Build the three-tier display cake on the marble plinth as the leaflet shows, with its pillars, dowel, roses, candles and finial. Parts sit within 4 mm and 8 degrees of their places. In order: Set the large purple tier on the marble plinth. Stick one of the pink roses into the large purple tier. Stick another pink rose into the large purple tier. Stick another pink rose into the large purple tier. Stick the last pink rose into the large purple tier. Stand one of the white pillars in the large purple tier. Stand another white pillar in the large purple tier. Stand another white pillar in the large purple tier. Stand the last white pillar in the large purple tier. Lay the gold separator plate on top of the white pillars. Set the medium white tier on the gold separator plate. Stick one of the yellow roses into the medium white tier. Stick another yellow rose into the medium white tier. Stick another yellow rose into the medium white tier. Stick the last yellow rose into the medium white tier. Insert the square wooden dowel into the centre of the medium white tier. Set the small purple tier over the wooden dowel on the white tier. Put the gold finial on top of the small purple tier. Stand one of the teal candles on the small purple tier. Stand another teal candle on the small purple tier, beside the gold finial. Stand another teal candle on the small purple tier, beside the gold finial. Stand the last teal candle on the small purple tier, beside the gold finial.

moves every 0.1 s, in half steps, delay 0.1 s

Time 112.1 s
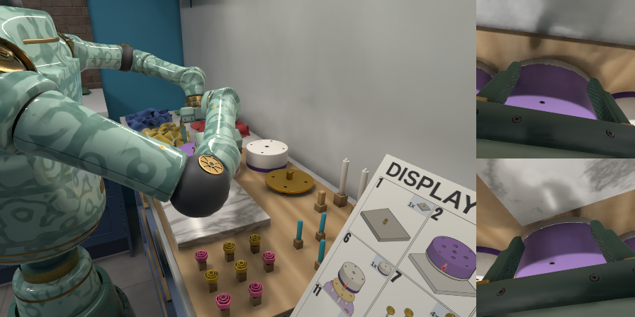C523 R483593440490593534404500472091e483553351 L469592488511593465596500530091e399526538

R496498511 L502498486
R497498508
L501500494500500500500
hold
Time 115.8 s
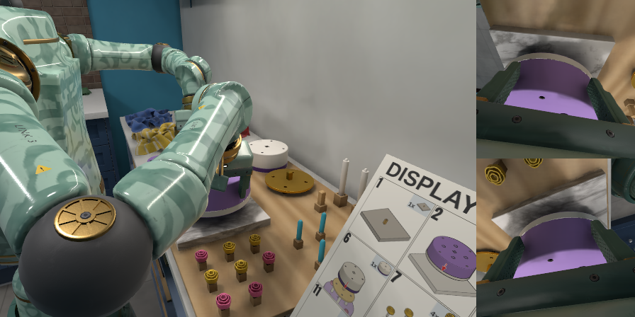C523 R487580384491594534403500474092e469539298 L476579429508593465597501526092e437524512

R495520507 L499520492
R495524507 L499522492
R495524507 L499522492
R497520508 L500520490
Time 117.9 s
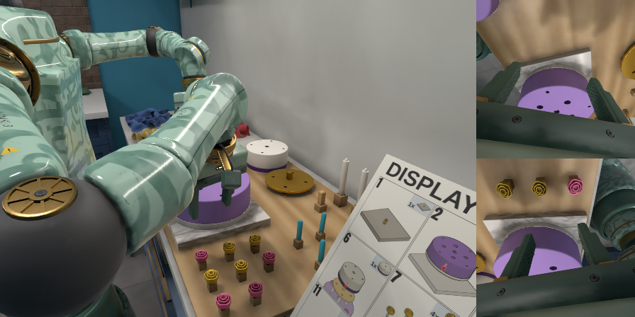C523 R484579372491597520419504442059e466532293 L474570445507597479599491492091e432512519

R492514478489468492500 L498480532517532493500
R491516480490468490492 L499482530517532493500
R491518480490468490500 L497482530516532493500
R493518481491468492500 L497482532516532491500
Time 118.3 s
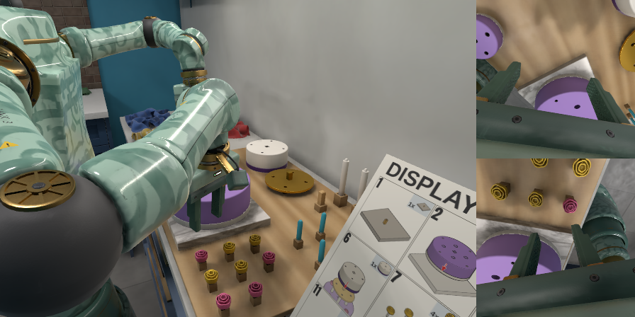C523 R482582367493599511435504424043e466531292 L474566452509599489594488468091e431505519

R495520481491468492500 L498484532518532491500
R493524481489470492500 L500484533517530493500
R493526481489472492500 L498484532517530493500
R495526485493476493500 L498484532516532493500
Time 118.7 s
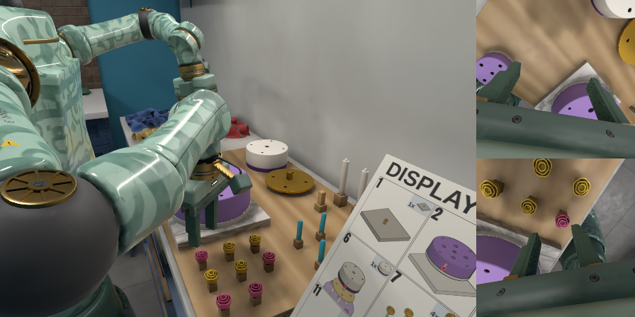C523 R481587363497600502455501411043e465531292 L474562459514599499583488445091e428499521

R496522489497486495500 L498484534516532493500
R497516493498494498500 L500486535517532493500
L500486536518532491500
R498502498 L499486540518532491500
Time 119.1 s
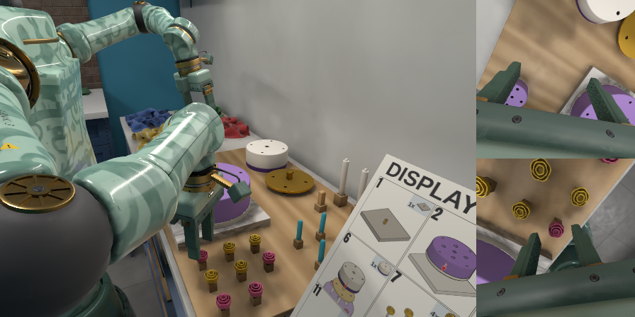C523 R481591361500600500464500407043e464531291 L474559466520598507566491425091e424494522

L498488544516530493500
L498492546516530493500
L498500546514526492500
L497508542511518496500
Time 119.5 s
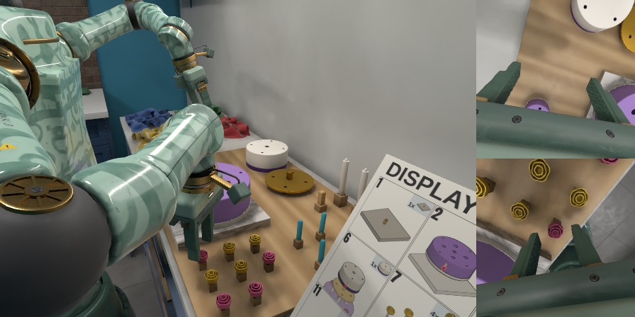C523 R480592361500600500464500407043e464531291 L473557476529595512546497411091e417491526

L497512530507510497500
L497510516
L499506506
L500502502
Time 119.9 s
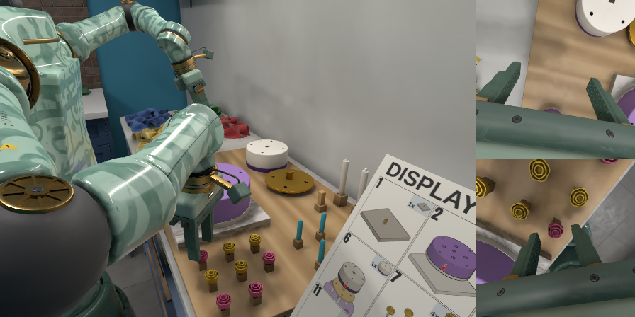C523 R480592361500600500464500407043e464531291 L473560482531594514540500408091e412492530

hold
hold
R498506502498500500500
R497516504
R498520502
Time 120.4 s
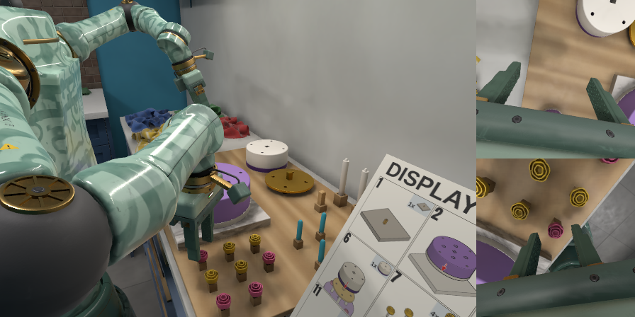C523 R480593361500600499464499407043e465532292 L473560482531594514540500409091e412492530

R500518500
R500514500
R500510500
hold
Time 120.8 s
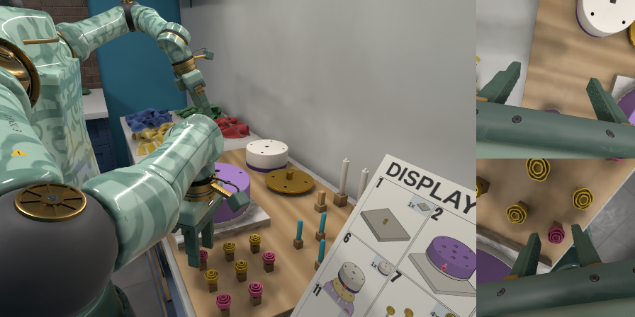C523 R480596361500600499464499407043e465534292 L473560482531594514540500409091e412492530

hold
R498500500500500498460
R498500500500500498460
R500500500500500500460
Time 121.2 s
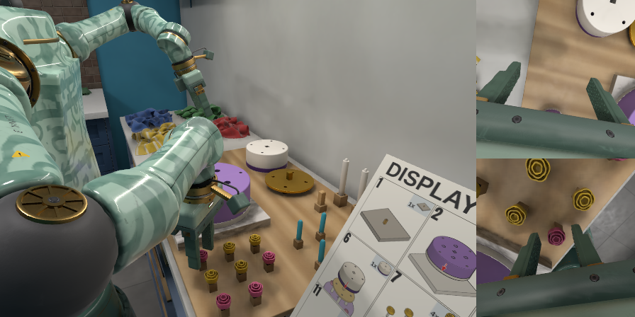C523 R480597361501600499464499407043e465534292 L473560482531594514540500409091e412492530

hold
hold
R498498500500500500465
hold
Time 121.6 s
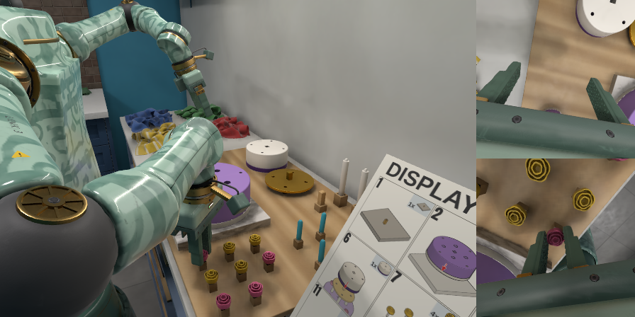C523 R480597361500600499464499407021e465534292 L473560482531594514540500409091e412492530

hold
R500498500
R500490500
R500478500
R498462500
